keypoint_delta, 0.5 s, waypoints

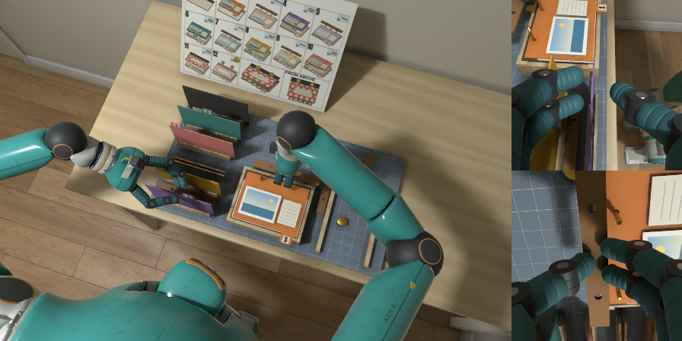R 71 918 291, 0 100 0, -31 0 -95, 4, tips 0 -10 144, 12 11 146, -12 11 146. L -174 851 226, 76 60 -24, -30 0 -95, 20, tips 0 19 146, 12 -18 147, -12 -18 146. Base. Camera 1839, 0 95 30, 100 0 0

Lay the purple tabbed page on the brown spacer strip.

R487501491498499496501500504t500502499i500499500m500499500 L508521498500499496503499504t500500500i500501500m500500500 B500500500
